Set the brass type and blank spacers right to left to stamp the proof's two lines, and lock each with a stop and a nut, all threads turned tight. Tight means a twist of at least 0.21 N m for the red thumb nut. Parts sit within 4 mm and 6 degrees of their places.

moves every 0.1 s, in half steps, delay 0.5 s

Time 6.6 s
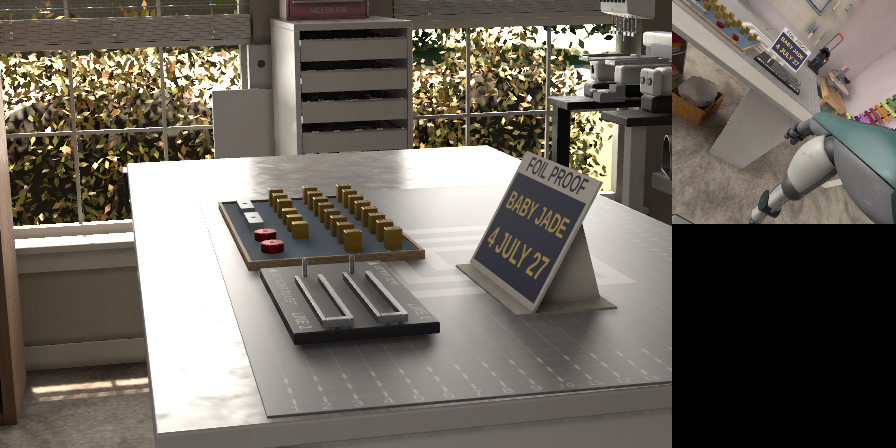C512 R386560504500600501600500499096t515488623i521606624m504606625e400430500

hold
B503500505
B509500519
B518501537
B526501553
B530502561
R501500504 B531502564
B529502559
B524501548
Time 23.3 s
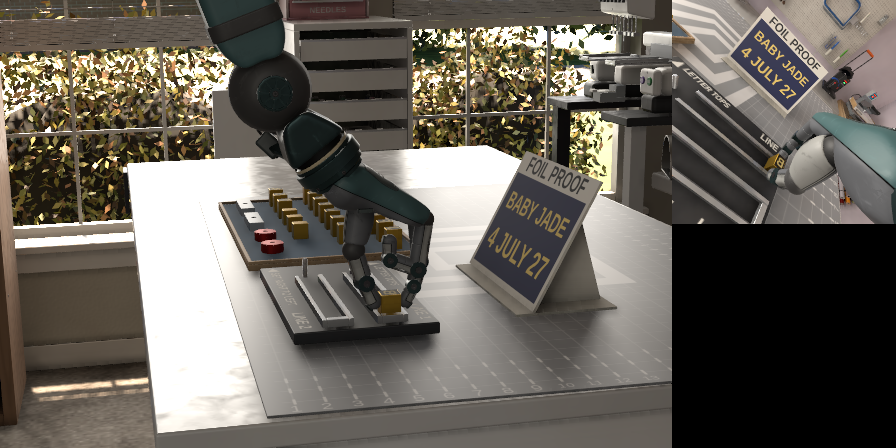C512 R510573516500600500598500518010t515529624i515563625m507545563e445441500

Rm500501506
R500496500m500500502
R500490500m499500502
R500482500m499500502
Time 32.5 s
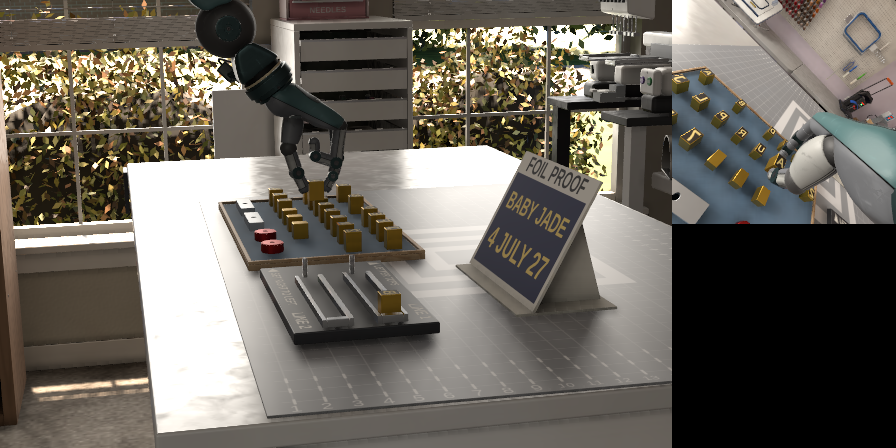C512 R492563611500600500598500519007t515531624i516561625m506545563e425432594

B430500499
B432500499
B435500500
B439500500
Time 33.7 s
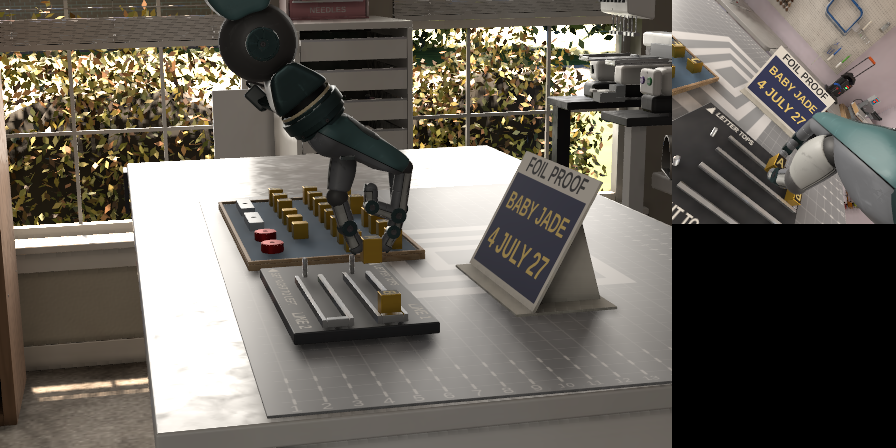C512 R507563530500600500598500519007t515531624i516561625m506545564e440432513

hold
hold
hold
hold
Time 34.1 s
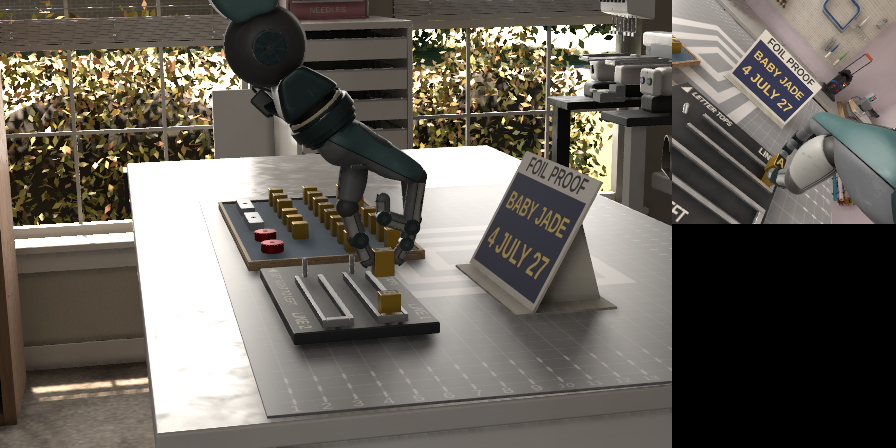C512 R509563519500600500598500519007t515531624i516561625m506545563e442432503

hold
hold
R500506504
R500516506
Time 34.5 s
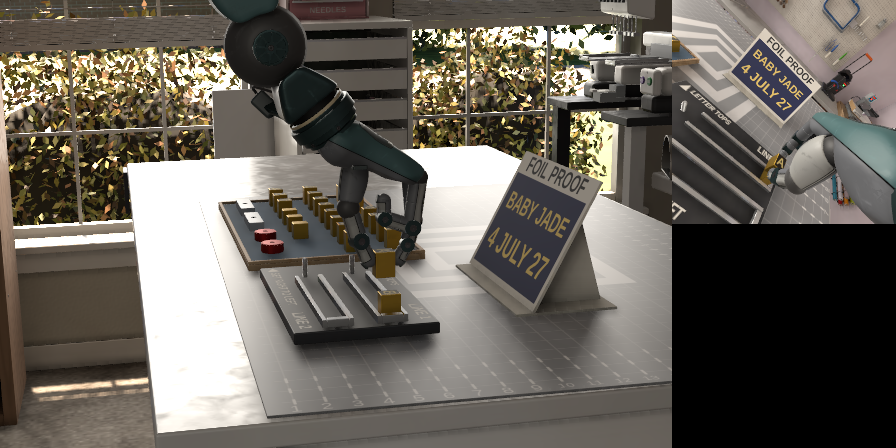C512 R509563520500600500598500519007t515531624i516561625m506545564e442432503

R502530506
R501538504
R499534503500502500500
R497522499
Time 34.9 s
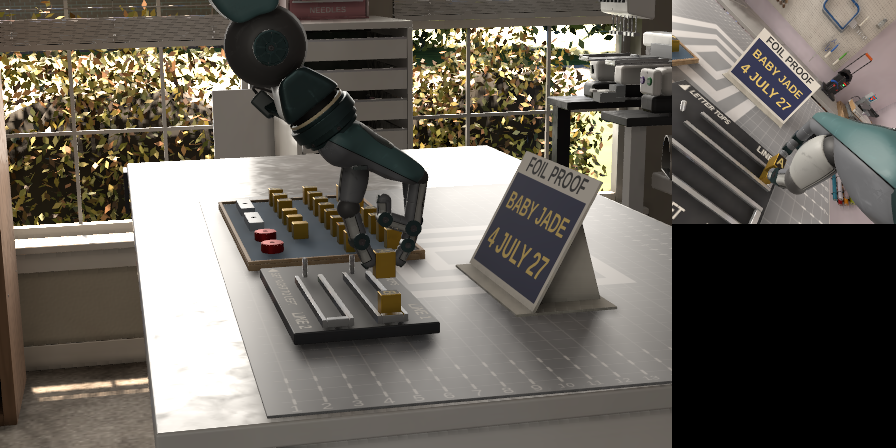C512 R509564520500600500598500519007t515531624i516561625m506545563e442432503

R500512496
R500506496
R501504497
hold
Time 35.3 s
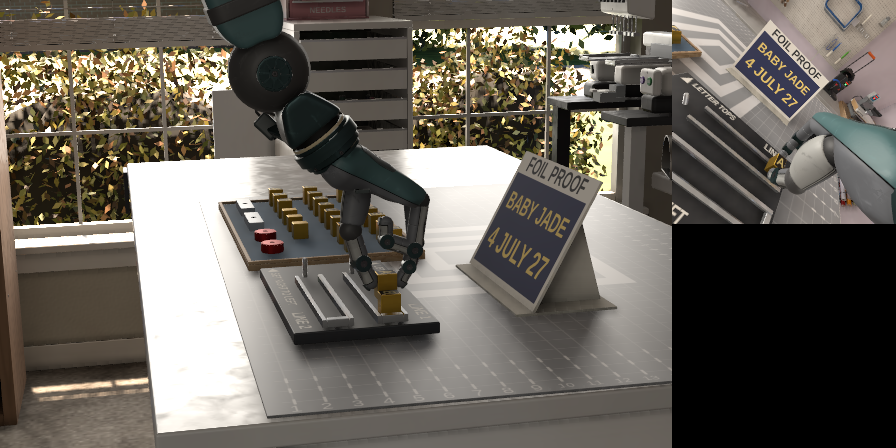C512 R509571521499600500598501519007t515531624i516561625m506545563e444439504

R499502498
hold
hold
hold
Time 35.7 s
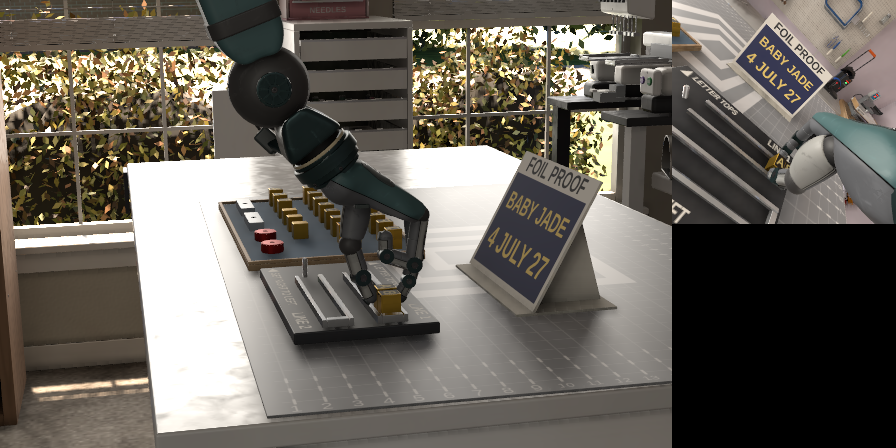C512 R509573520499600500598501518007t515531624i516561625m506545563e444441503

Rt501506499i501494499
Rt501500500i500499500
Rt500498500i500502500
Rt500496500i500504500
Rt500496500i500504500
Rt500497500i500504500m500500501
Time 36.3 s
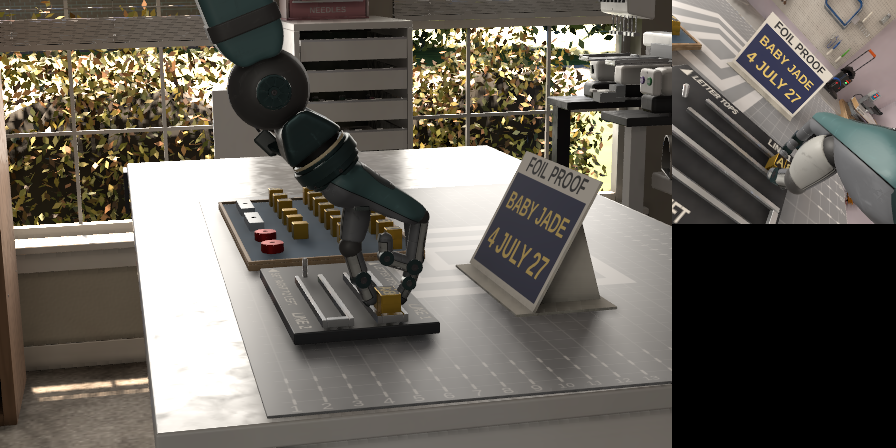C512 R509573520499600500598500518007t516531624i516561625m506545563e444441503

R500500500i500503500m500499505
Rt499498500i499503500m500499507
Rm500498505
Rm500499504
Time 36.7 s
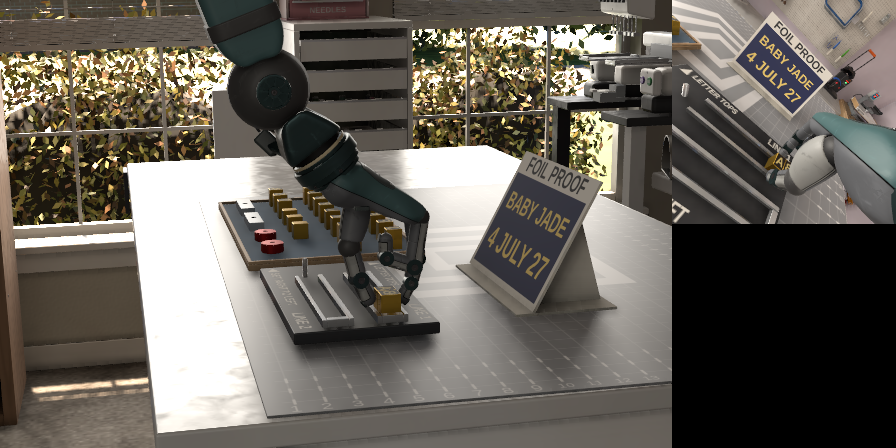C512 R509573520499600500598500518014t516527624i516566625m506545563e444441503

Rm500499503
R501498502m500500502
R501490502m500501502
R498480501
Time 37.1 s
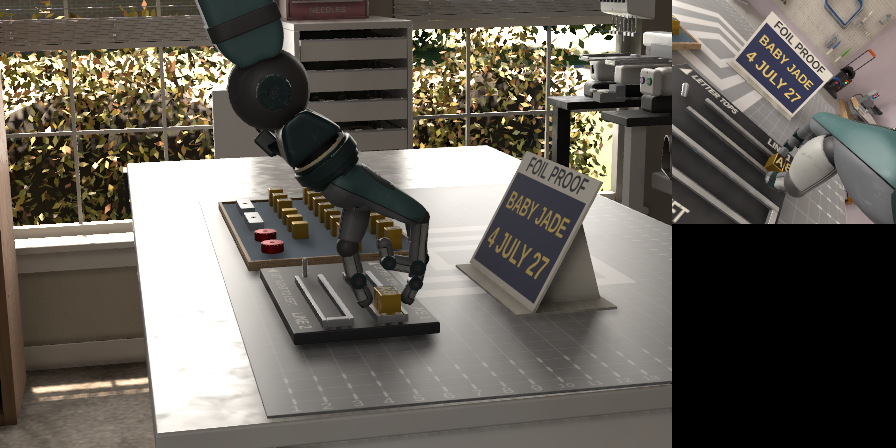C512 R509573520499600500598500518016t515525624i515569625m506542570e444441503

R503468501
R511456500m500501502
R526458500
R538476502
R536492503
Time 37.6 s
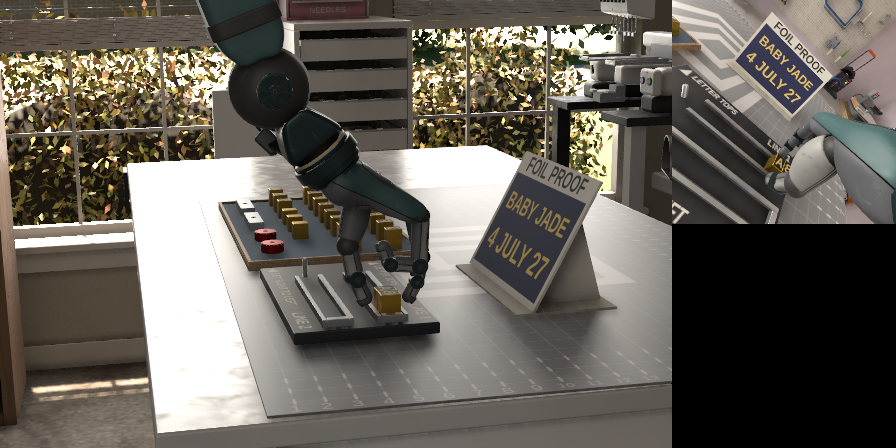C512 R509571520500600500598500518017t515525624i515570625m506543573e444439503

R518498501
R504498500
R500498500499498498500
hold
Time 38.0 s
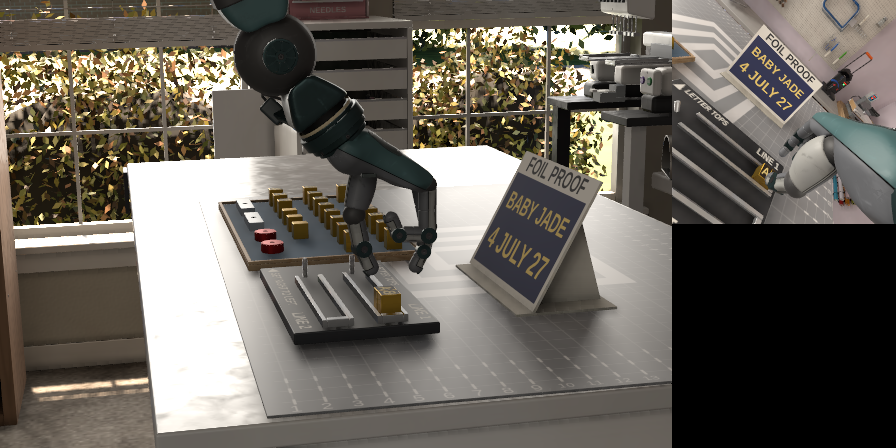C512 R514564520500600500598500518017t515525624i515570625m506544574e443435503

R500502500500500500500
B502500500
B507500500
B516500500
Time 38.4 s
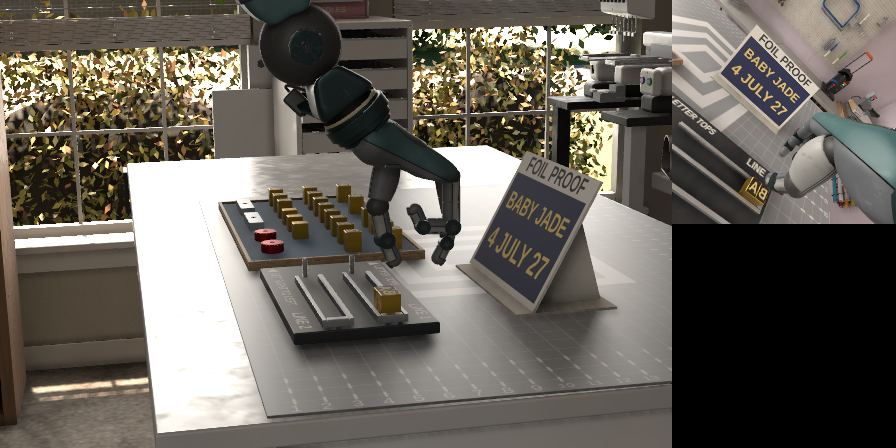C512 R517563520500600500598500519017t515525624i515570625m506544574e443436503

B524500500
B532500500
B540500500
B547500500
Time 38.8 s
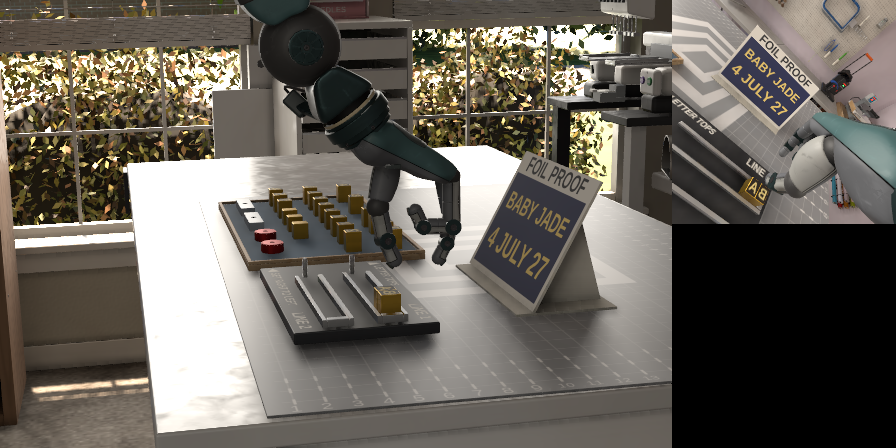C512 R517563521500600500598500519017t515525624i515570625m506544574e443436504

B553500500
B558500500
B562500500
B566500501
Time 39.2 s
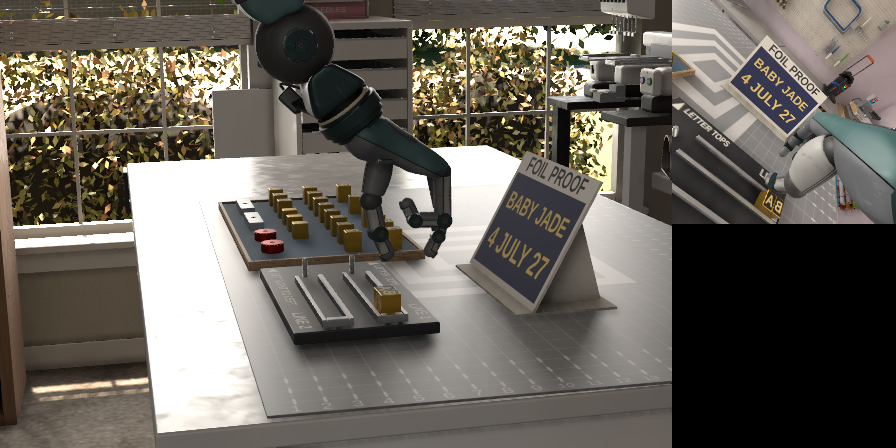C512 R514563534500600500598500519017t515525624i515570625m506544574e441436517

B569500501
B571500500
B572500500
B572500500
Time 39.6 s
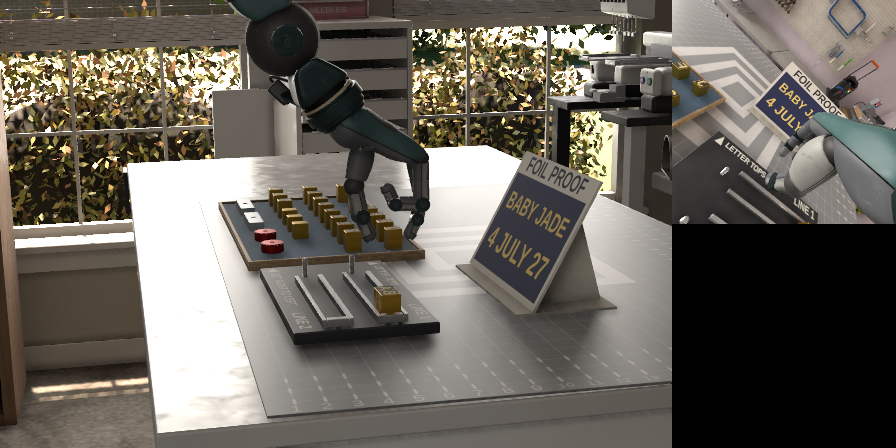C512 R510563558500600500598500519017t515525624i515570625m506544574e436436541

B570500500
B568500500
B564500500
B560500500
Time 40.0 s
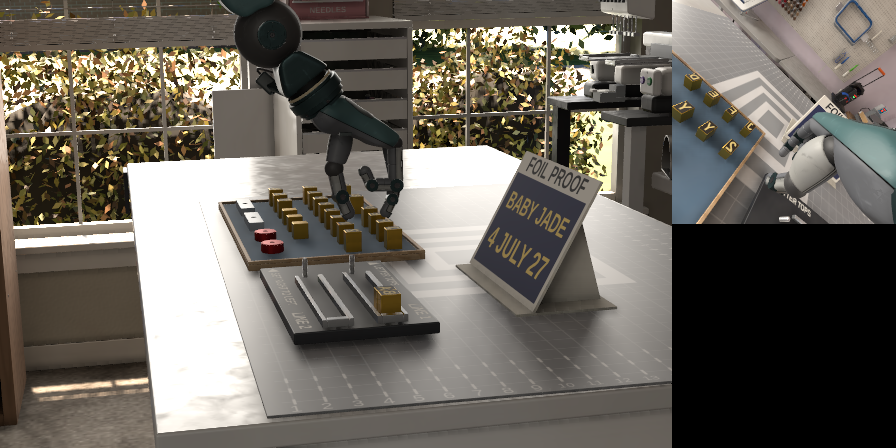C512 R505563585500600500598500519017t515525624i515570625m506544574e430436571

B555500500
B550500501
B543500501
B536500500
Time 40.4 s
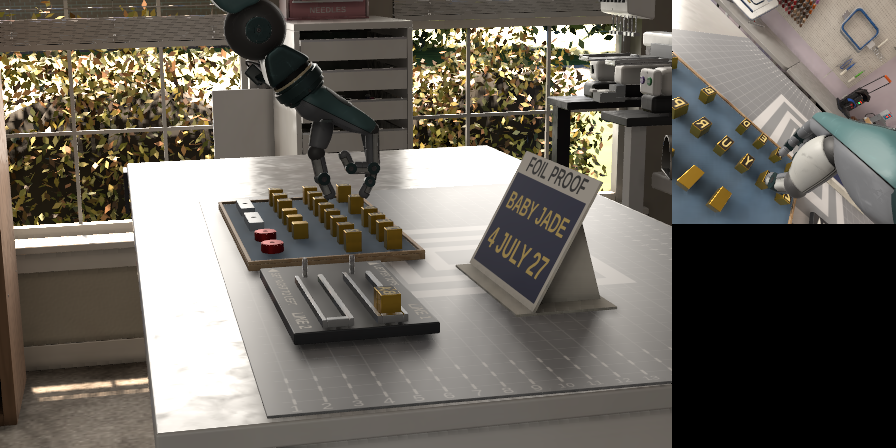C512 R499563614500600500598500519017t515525624i515570625m506544574e425436599

B529500500
B521500500
B512500500
hold
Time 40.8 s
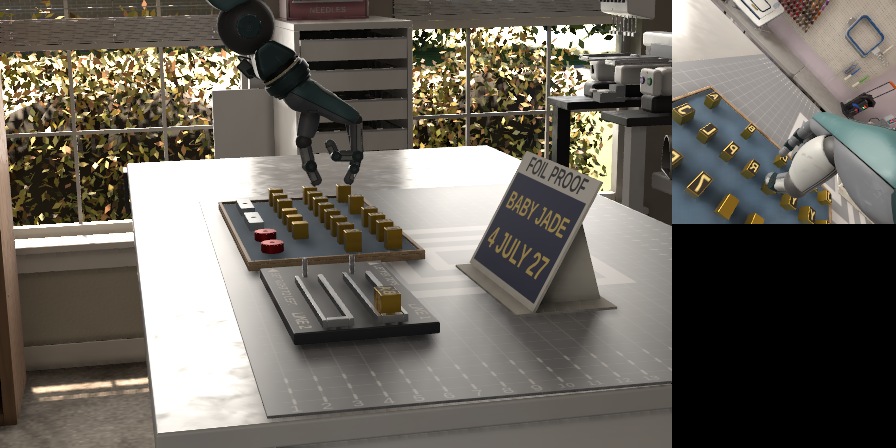C512 R494564639500600500598500519017t515525624i515570625m506544574e421436621

hold
hold
hold
hold
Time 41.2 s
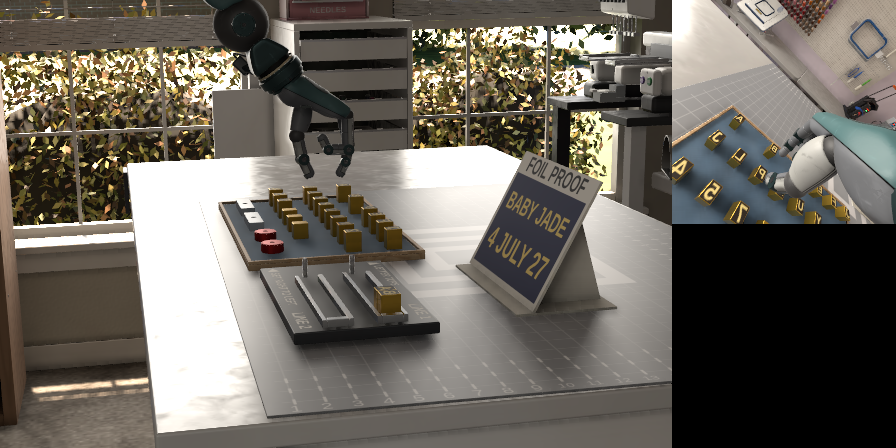C512 R492564648500600500598500519017t515525624i515570625m506544574e419436630

hold
hold
R518502501
R534506504
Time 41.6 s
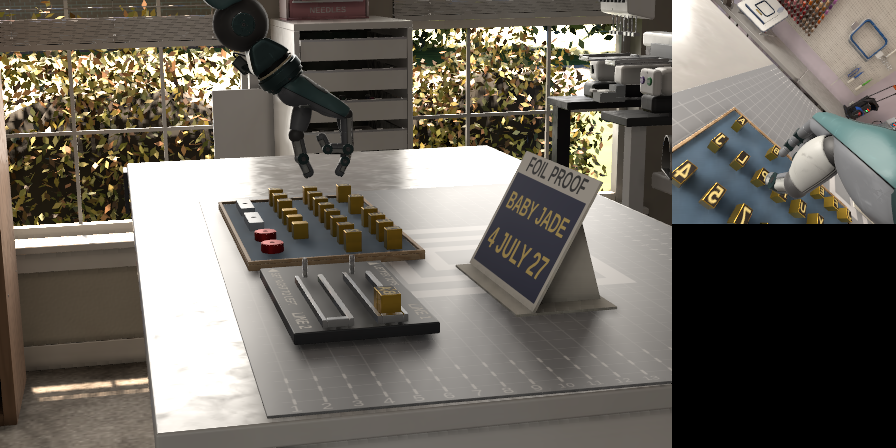C512 R492563648500600500598500519017t515525624i515570625m506544574e419436630

R550516506
R556526506
R538538502
R513542501t500499500i500499500
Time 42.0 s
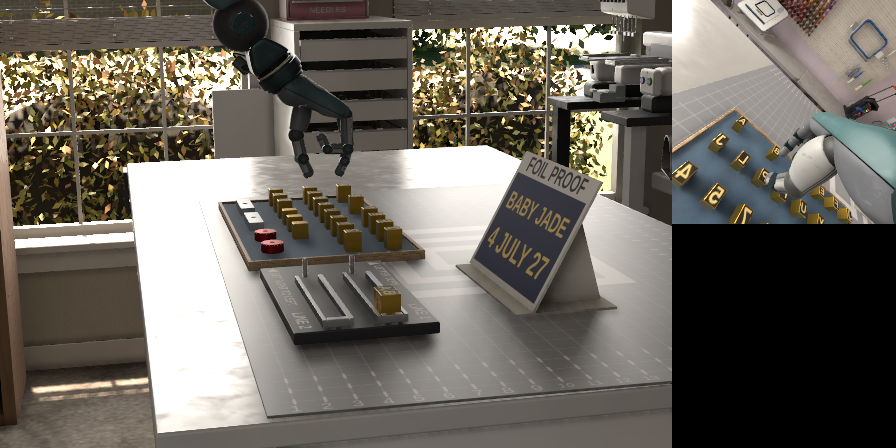C512 R494564648500600500598500519017t515525624i515570625m506544574e419437630

R500534500t500503499i501495499m500500499
R500520500t500504500i500495500m500500499
R500512500i500496500m499500500
Rt500502501i500497501m500500501
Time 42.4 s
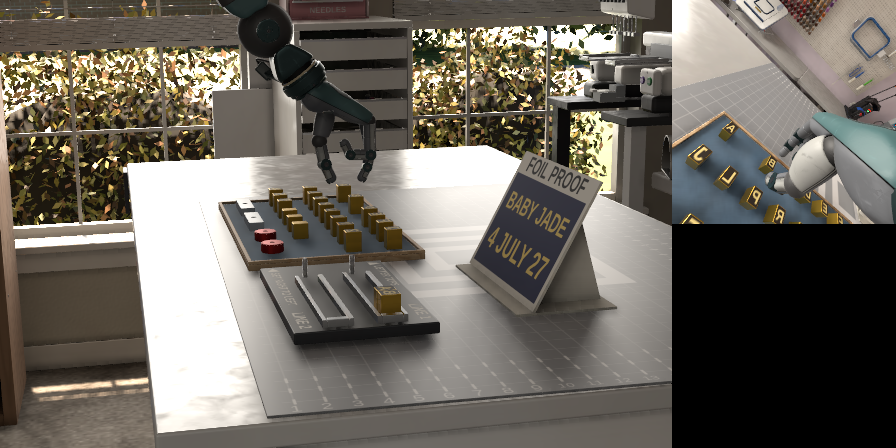C512 R503569649499600499598501519017t515525624i515570625m506544574e421448630

R500502500t500503500i500495500
Rt500504500i500494500
Rt500504500i501493500
Rt500502500i501496499
